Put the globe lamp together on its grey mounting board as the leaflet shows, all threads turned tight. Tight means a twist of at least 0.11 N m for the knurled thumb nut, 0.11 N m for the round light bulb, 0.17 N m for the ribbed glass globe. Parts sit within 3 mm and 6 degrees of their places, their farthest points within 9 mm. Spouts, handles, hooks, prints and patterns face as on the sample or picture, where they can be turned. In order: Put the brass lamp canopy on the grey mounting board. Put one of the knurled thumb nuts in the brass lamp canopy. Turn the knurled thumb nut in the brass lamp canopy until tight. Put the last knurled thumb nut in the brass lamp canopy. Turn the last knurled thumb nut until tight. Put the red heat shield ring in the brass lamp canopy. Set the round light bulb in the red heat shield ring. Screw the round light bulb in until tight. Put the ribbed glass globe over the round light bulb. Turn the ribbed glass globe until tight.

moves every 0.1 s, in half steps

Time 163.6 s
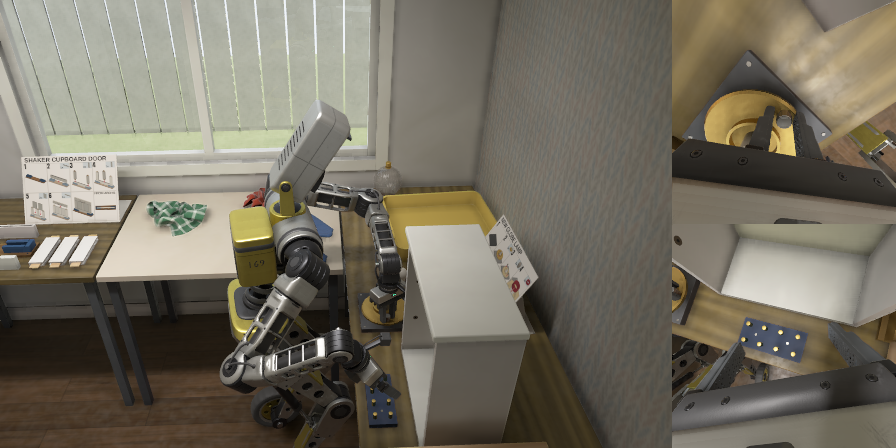C533 R524766486550582528549500413110e436757484 L534796572500600500423500437026e521732642

L500500500500392500500
L500500500500390500500
L500500500500388500500e492526500
L498500500500388500500
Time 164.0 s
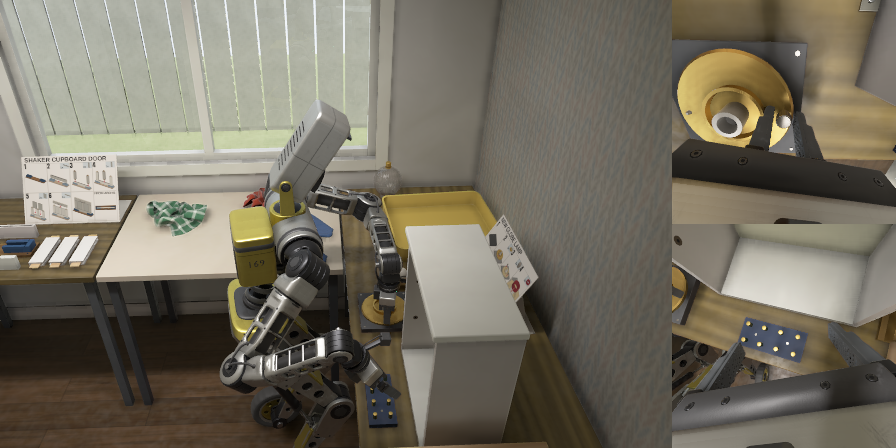C533 R524766486550582528549500413110e436757484 L534796572500600500494500400026e520736643

L500500500500388500500
L500500500500388500500
L500500500500388500500
L500500500500390500500
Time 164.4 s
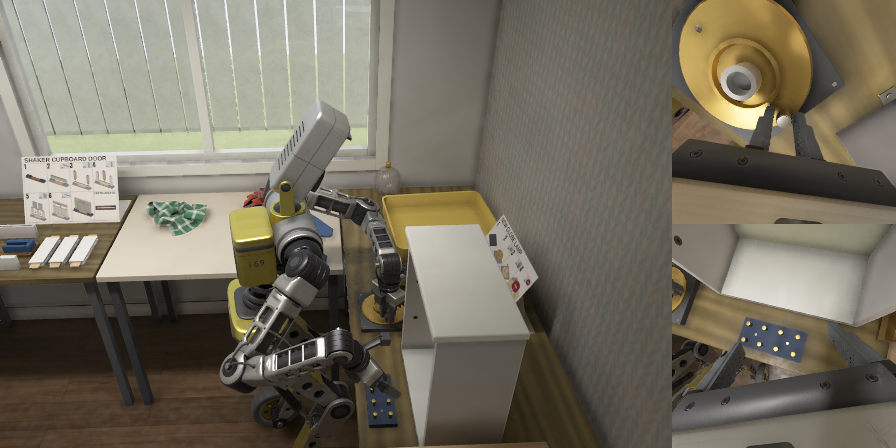C533 R524766486550582528549500413110e436757484 L534796572500600500569500428026e518741643

L500500498500390500500
L500502500500394500500
L500500500500420500500
L500500500500452500500
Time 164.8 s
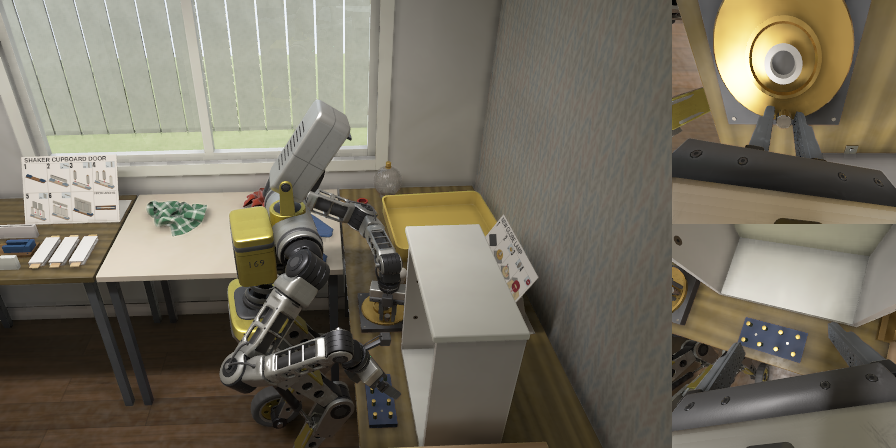C533 R524766486550582528549500413110e436757484 L534796572500600500599500486026e516746642

L500500500500478500500
hold
hold
L500500500500502500484
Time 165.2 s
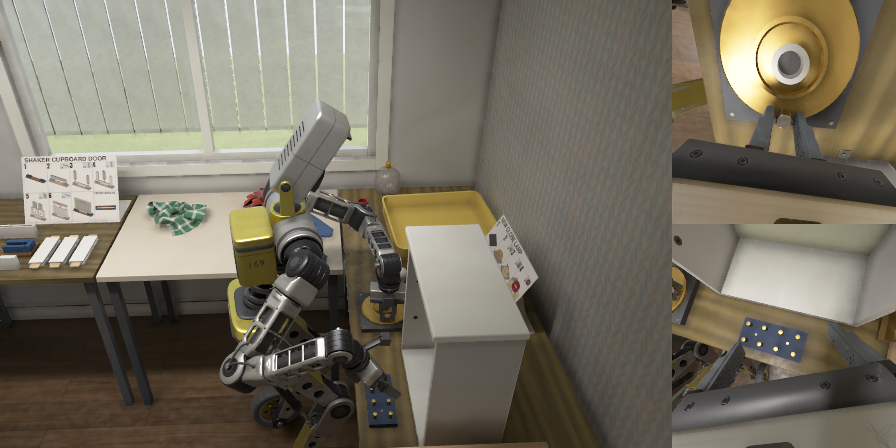C533 R524766486550582528549500413110e436757484 L534796572500600500600500492026e516746642

hold
hold
hold
L500500500500506500500
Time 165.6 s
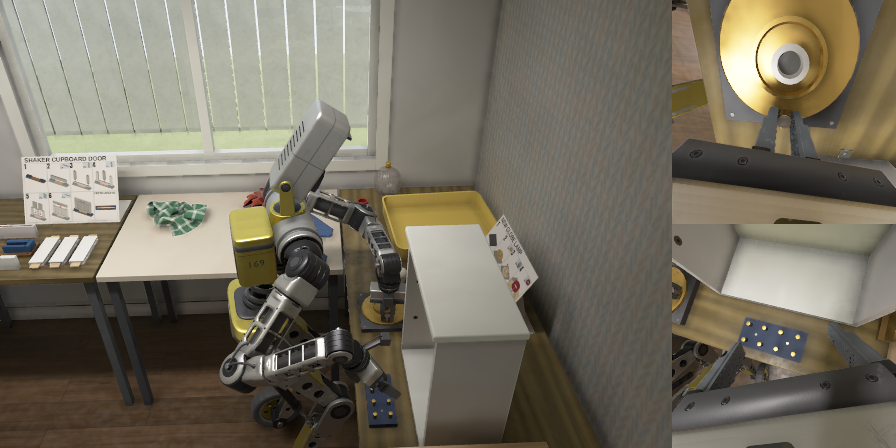C533 R524766486550582528549500413110e436757484 L534796572500600500600500491017e516746642

L500500500500544500500
L500500500500588500500
L500500500500608500500
L500500500500610500500
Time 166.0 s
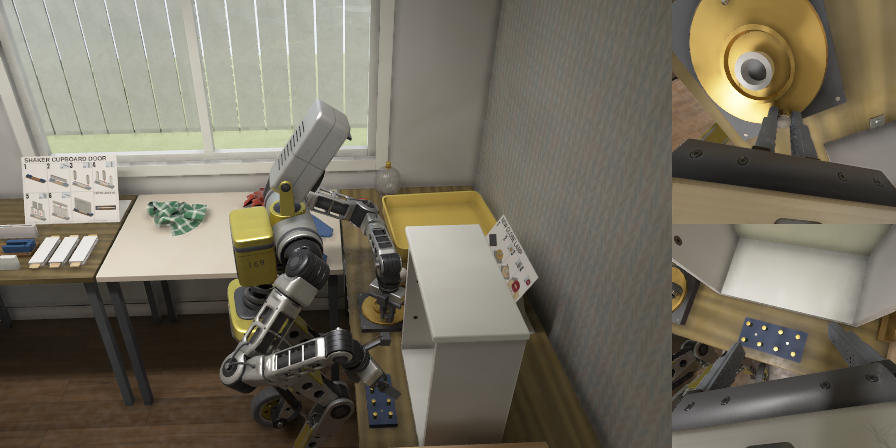C533 R524766486550582528549500413110e436757484 L534796572500600500575500434017e517742642

L500500500500612500500
L500500500500612500500
L500500500500612500500
L500500500500612500500
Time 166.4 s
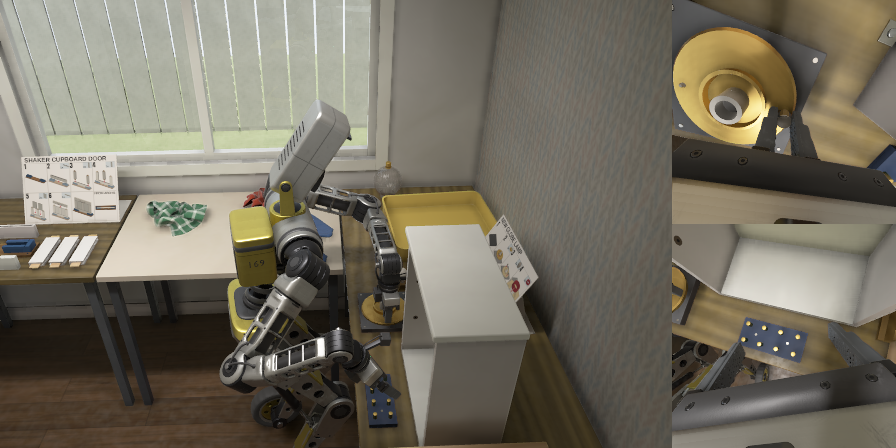C533 R524766486550582528549500413110e436757484 L534796572500600500502500400017e519737643

L500500500500612500500
L500500500500612500500
L500500500500612500500
L500500500500606500500
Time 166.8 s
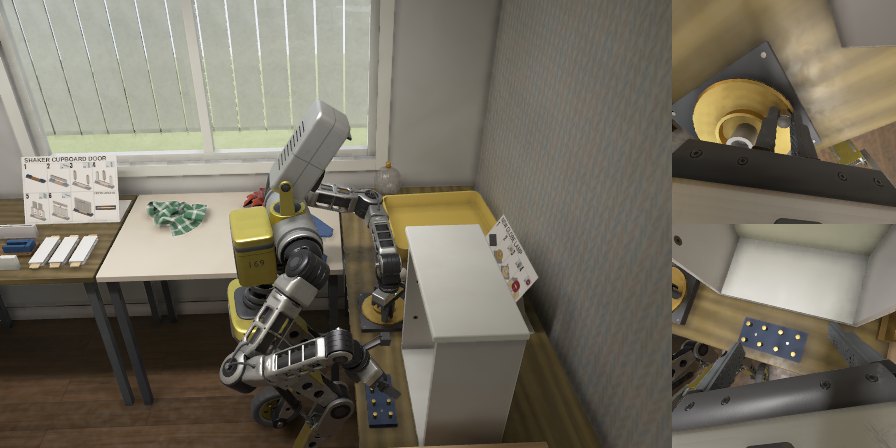C533 R524766486550582528549500413110e436757484 L534796572500600500428500430017e521733642

L500500500500578500500
L500500500500548500500
L500500500500522500500
L500500500500508500510
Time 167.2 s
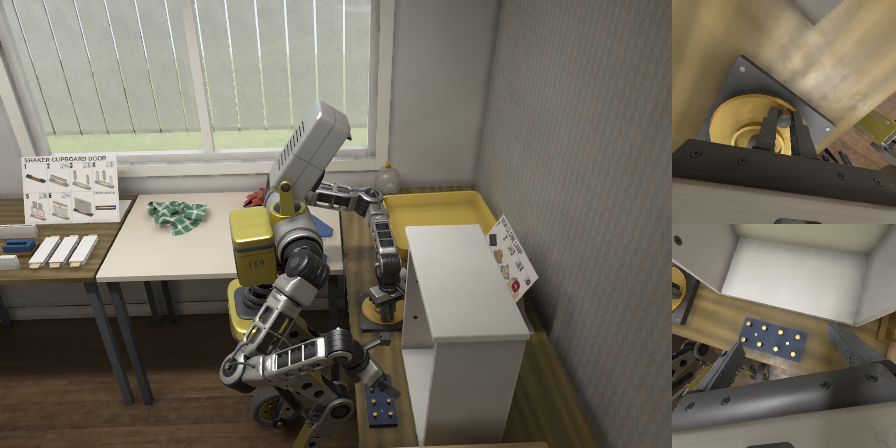C533 R524766486550582528549500413110e436757484 L534796572500600500410500456017e521731642

L500500500500500500509
hold
hold
hold
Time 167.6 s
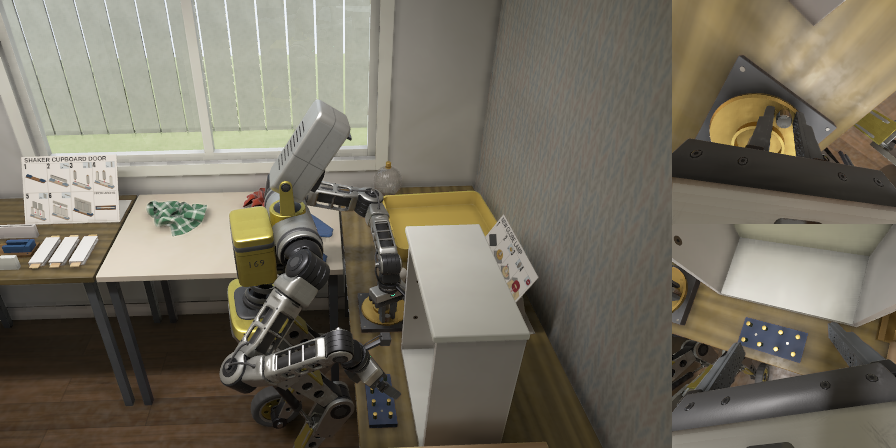C533 R524766486550582528549500413110e436757484 L534796572500600500410500456025e521731642

hold
L500500500500492500500
L500500500500454500500
L500500500500414500500
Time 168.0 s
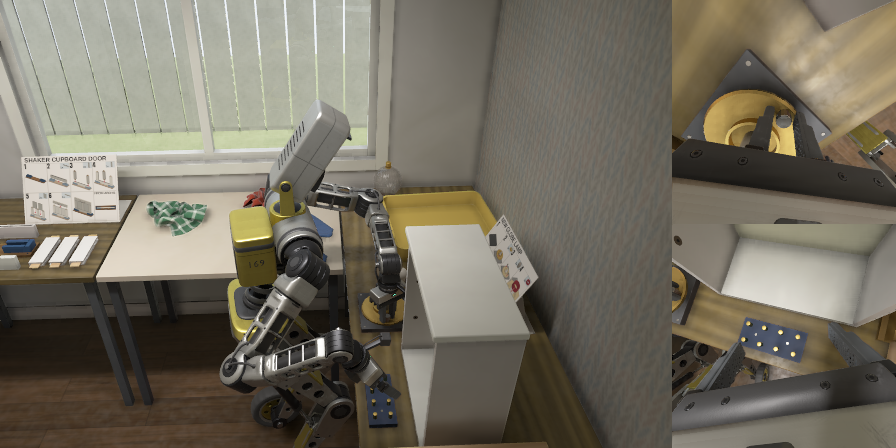C533 R524766486550582528549500413110e436757484 L534796572500600500423500437026e521732642

L500500500500394500500
L500500500500388500500
L502500500500388500500
L500500500500388500500e492526500
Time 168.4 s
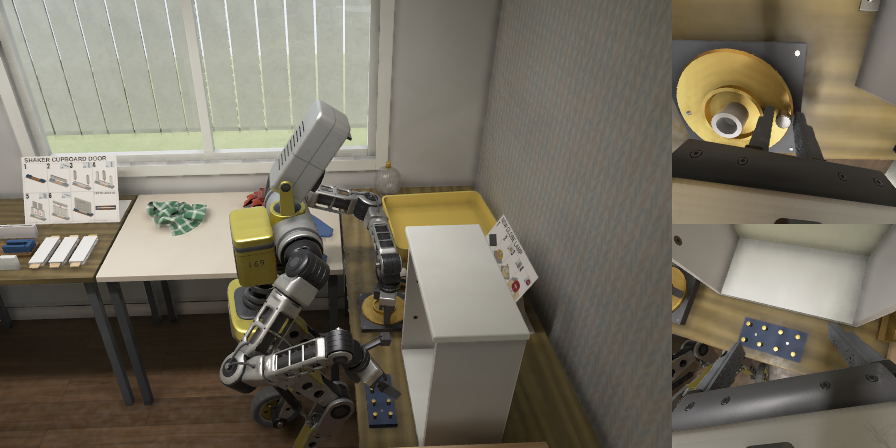C533 R524766486550582528549500413110e436757484 L534796572500600500493500400026e520735643

L500500500500388500500
L500500500500388500500
L500500500500388500500
L498502500502388500500
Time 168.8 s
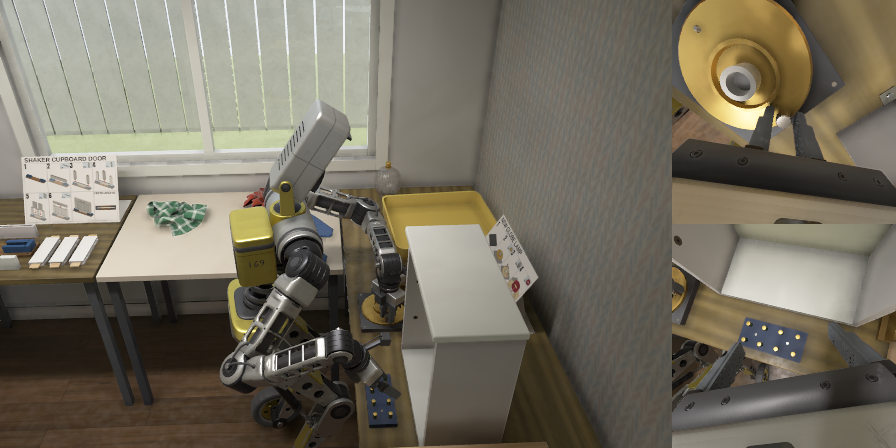C533 R524766486550582528549500413110e436757484 L534796572500600500569500428026e518741643

L500500498500388500500
L500500500500394500500
L500500500500422500500
L500500500500452500500
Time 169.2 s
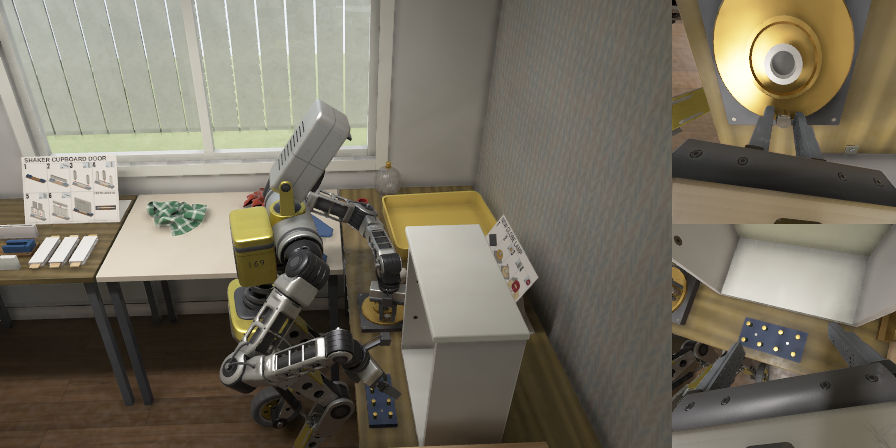C533 R524766486550582528549500413110e436757484 L534796572500600500599500486026e516745642

L500500500500478500500
hold
L500500500
L500500500500500500483
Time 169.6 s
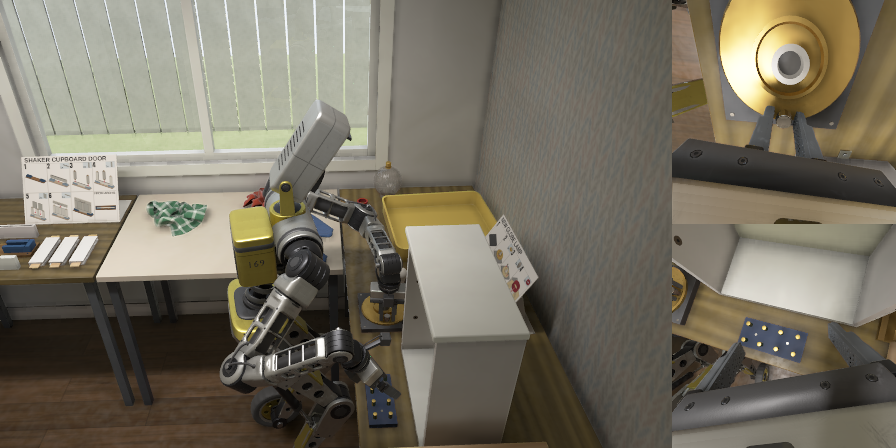C533 R524766486550582528549500413110e436757484 L534796572500600500600500492026e516746642

hold
hold
hold
L500500500500508500500
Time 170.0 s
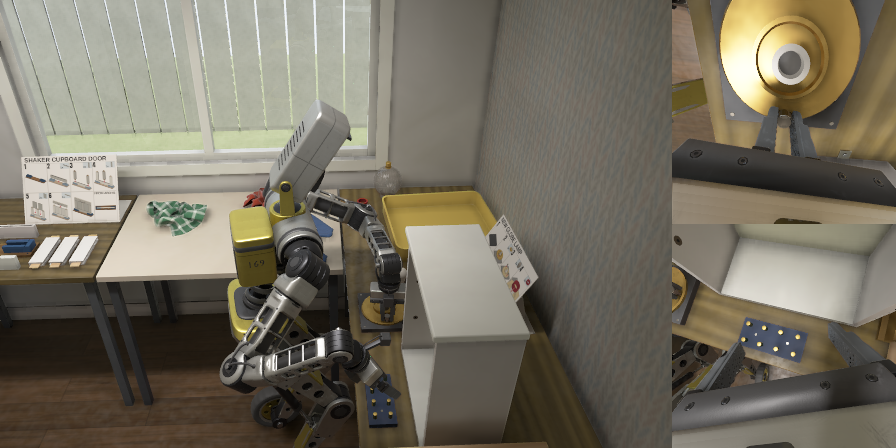C533 R524766486550582528549500413110e436757484 L534796572500600500600500491017e516746642

L500500500500546500500
L500500500500588500500
L500500500500608500500
L500500500500612500500
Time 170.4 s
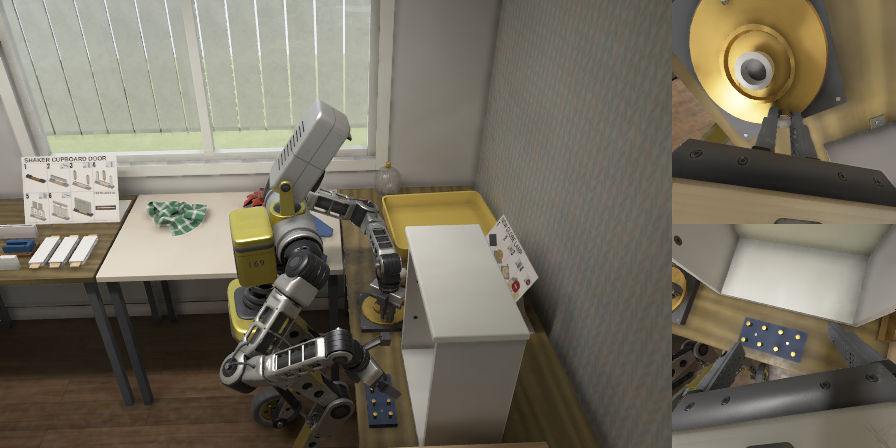C533 R524766486550582528549500413110e436757484 L534796572500600500575500434017e518742642

L500500500500612500500
L500500500500612500500
L500500500500612500500
L500500500500612500500
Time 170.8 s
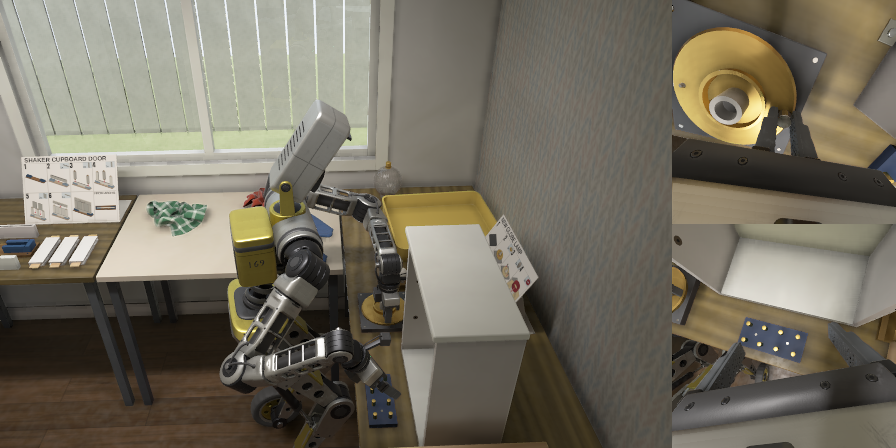C533 R524766486550582528549500413110e436757484 L534796572500600500502500400017e519737643

L500500500500612500500
L500500500500610500500
L500500500500610500500
L500500500500606500500
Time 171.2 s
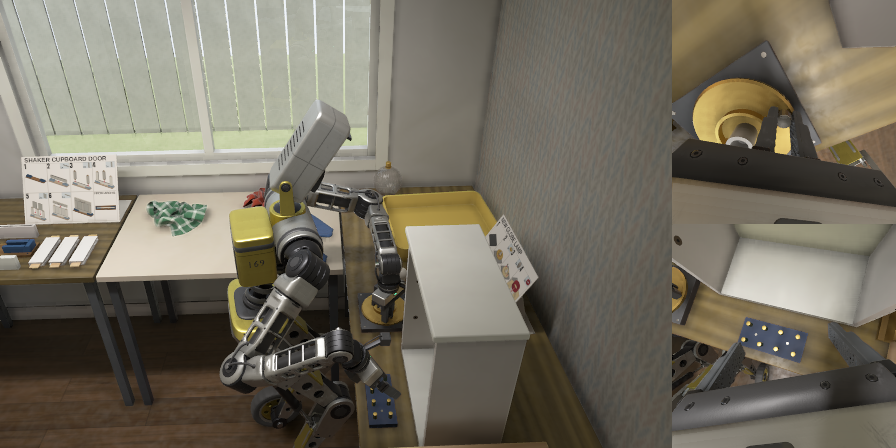C533 R524766486550582528549500413110e436757484 L534796572500600500429500430017e521733642

L500500500500580500500
L500500500500548500500
L500500500500522500500
hold
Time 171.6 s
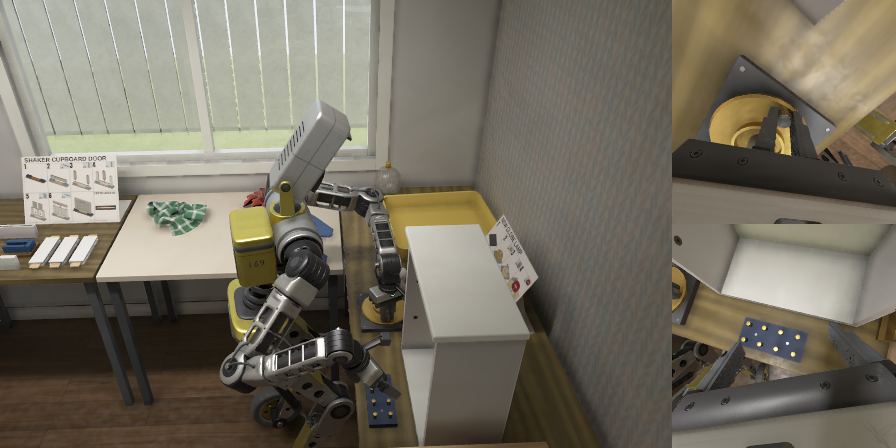C533 R524766486550582528549500413110e436757484 L534796572500600500410500456017e521731642

hold
L500500500500500500510
L500500500500500500509
hold
hold
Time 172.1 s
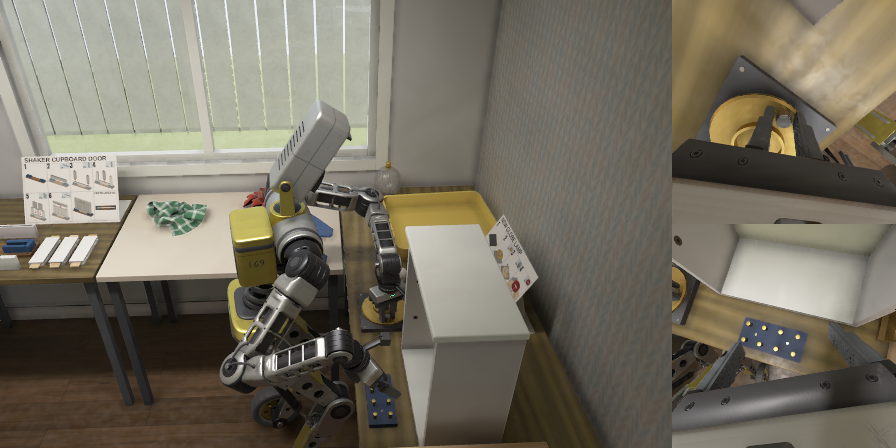C533 R524766486550582528549500413110e436757484 L534796572500600500410500456026e521731642

L500500500500492500500
L500500500500454500500
L500500500500414500500
L502500500500392500500
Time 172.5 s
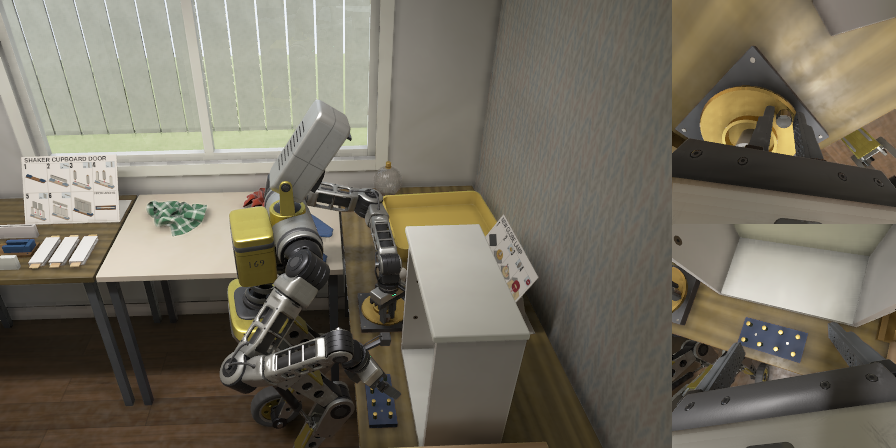C533 R524766486550582528549500413110e436757484 L534796572500600500429500430026e521732642

L500500500500388500500
L500500500500388500500
L500500500500388500500e492526500
L500500500500388500500
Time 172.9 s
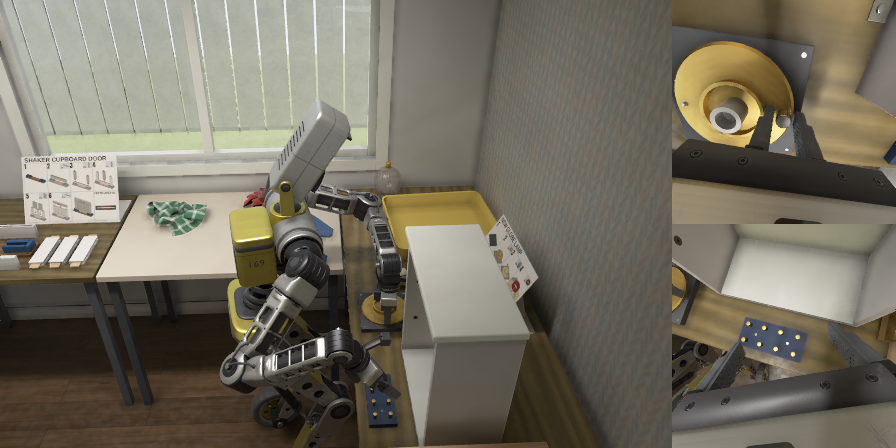C533 R524766486550582528549500413110e436757484 L534796572500600500504500400026e520737643

L500500500500388500500
L500500500500388500500
L498500500500388500500
L500500500500388500500
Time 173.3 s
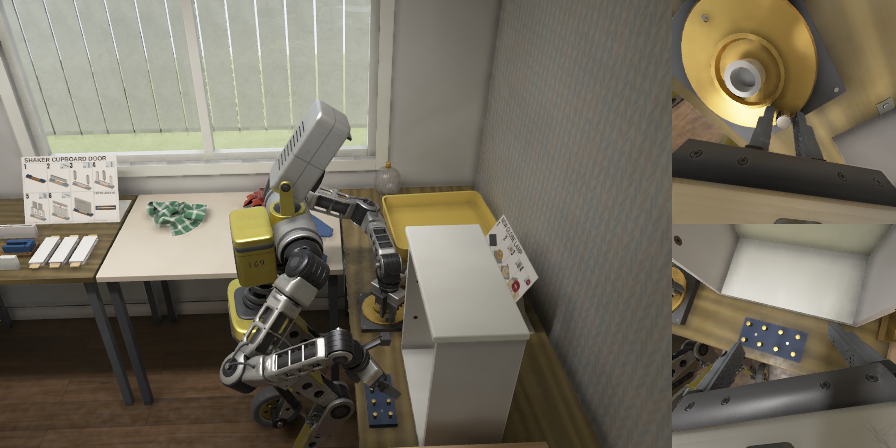C533 R524766486550582528549500413110e436757484 L534796572500600500576500435026e518742643

L500500500502394500500
L500502500502422500500
L500500498500452500500
L500500498500478500500
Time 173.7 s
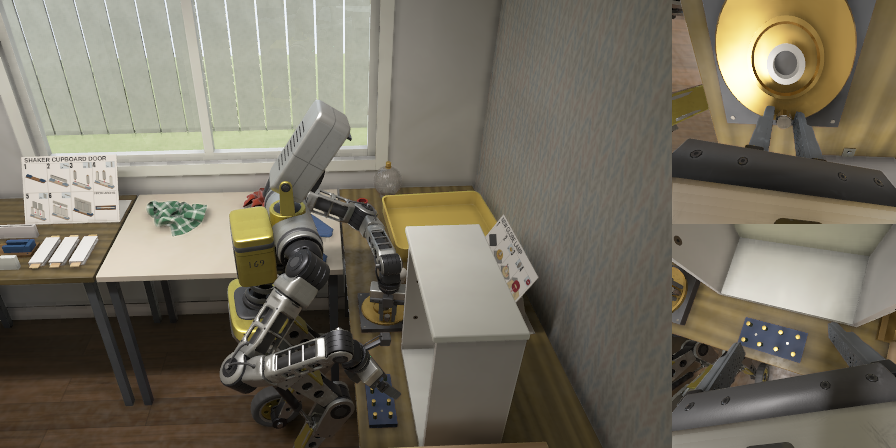C533 R524766486550582528549500413110e436757484 L534796572500600500599500489026e516745642

hold
hold
L500500502500500500484
hold
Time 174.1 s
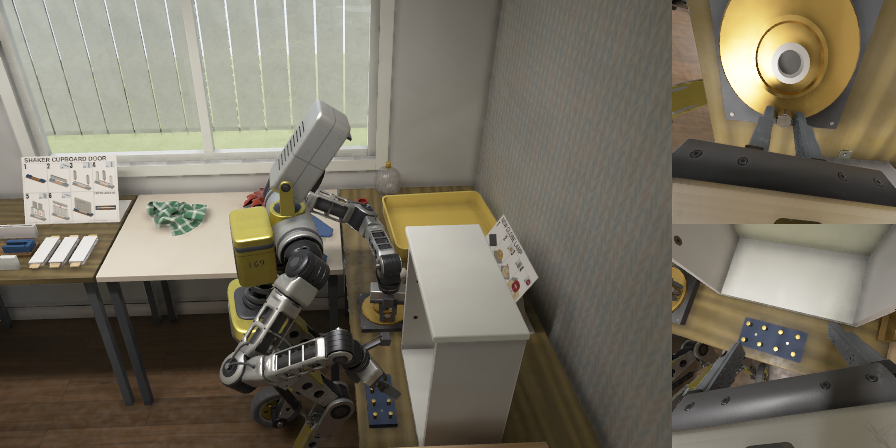C533 R524766486550582528549500413110e436757484 L534796572500600500600500492018e516746642

hold
hold
L500500500500508500500
L500500500500546500500
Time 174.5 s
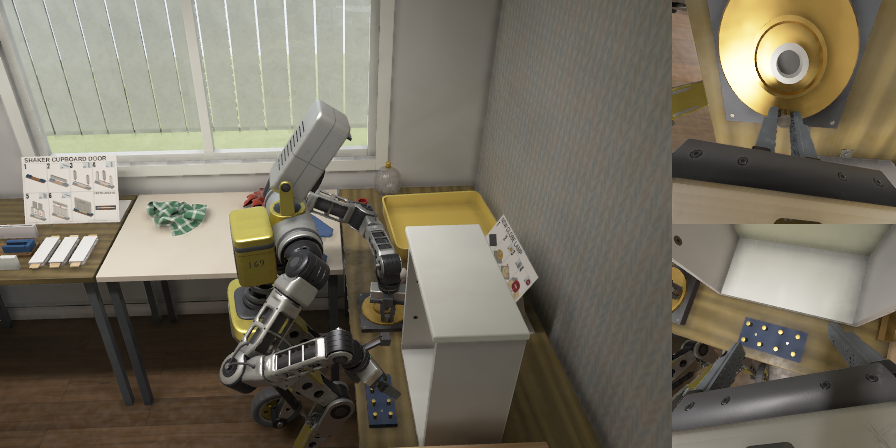C533 R524766486550582528549500413110e436757484 L534796572500600500599500486017e516745642

L500500500500588500500
L500500500500608500500
L500500500500612500500
L500500500500612500500
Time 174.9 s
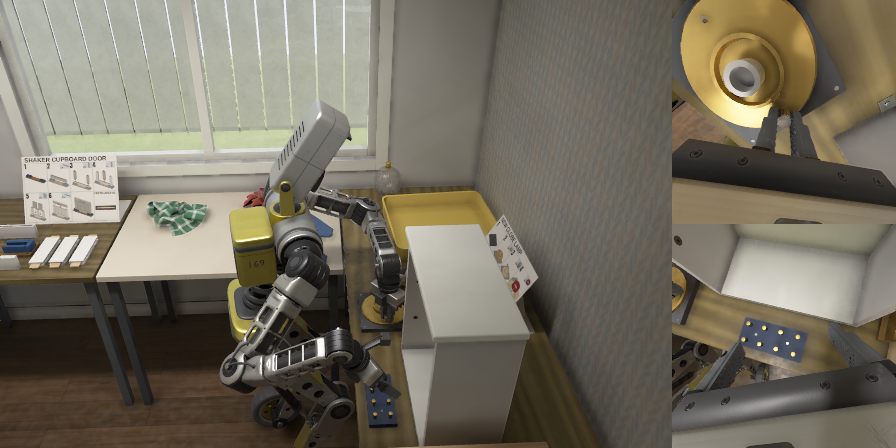C533 R524766486550582528549500413110e436757484 L534796572500600500560500420017e518741642

L502500500500612500500
L502500500500612500500
L502500500500610500500
L502500500500610502500
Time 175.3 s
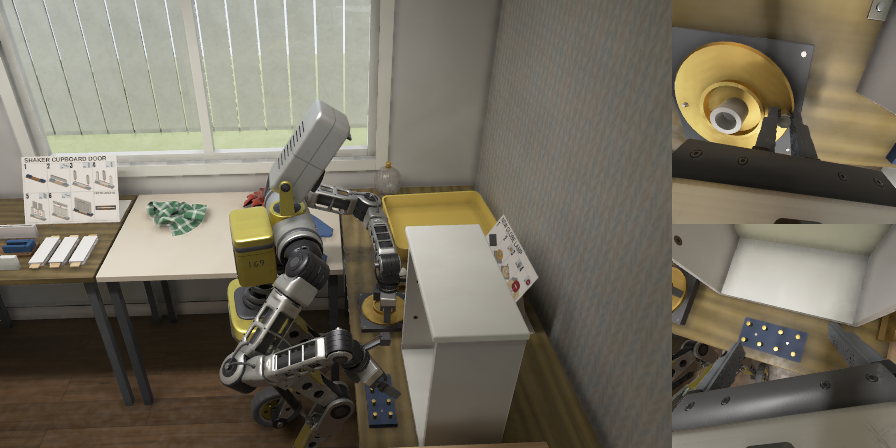C533 R524766486550582528549500413110e436757484 L534796572500600500492500400017e520736643

L502500500500612502500
L502500500500612500500
L502500500500606500500
L502500500500580500500
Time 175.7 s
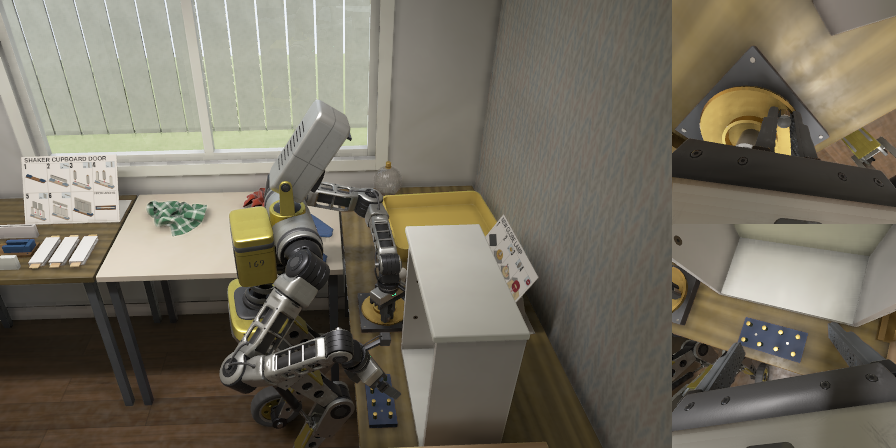C533 R524766486550582528549500413110e436757484 L534796572500600500418500443017e521732642

L502500500500548500500
L500500498500522500500
L500500498500506500510
L500500498500500500509
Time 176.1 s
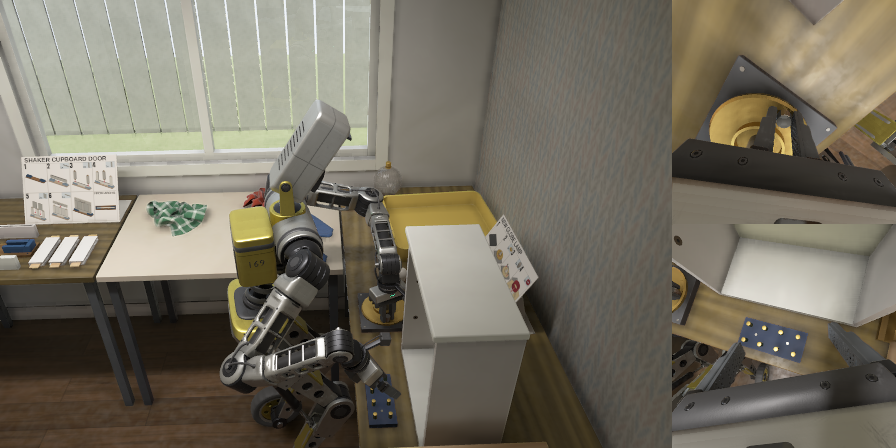C533 R524766486550582528549500413110e436757484 L534796572500600500410500456026e521731642

hold
hold
L500500502500492500500
L500500502500454500500
